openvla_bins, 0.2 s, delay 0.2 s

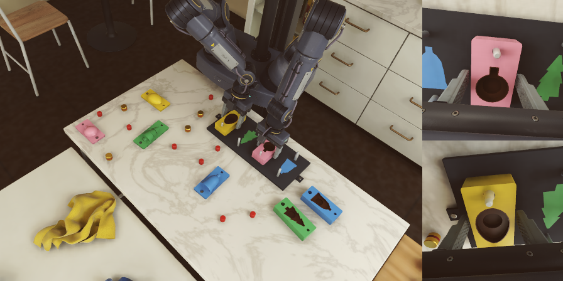R 80 -82 1410, -20 71 68, 71 58 -39, 70. L 214 32 1332, -6 61 79, -71 -58 39, 70. Base. Camera 1956, 5 -61 -79

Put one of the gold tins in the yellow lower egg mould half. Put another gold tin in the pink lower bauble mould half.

126 113 109 128 130 131 97 128 121 120 128 128 128 162 128 128 128
